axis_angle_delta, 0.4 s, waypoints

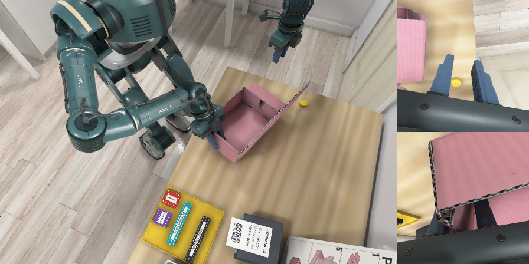R 490 -116 60, 50 -1 -86, 3 100 0, 27. L 463 231 161, -1 0 -100, 4 100 0, 26. Base. Camera 723 -426 865, -34 32 -88, 74 67 -4

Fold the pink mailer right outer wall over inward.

right position: -0.1 -3.6 6.0; rotation: -0.25 0.17 0.95 18.0; gripper: 5.8
base: 0.0 0.0 0.0
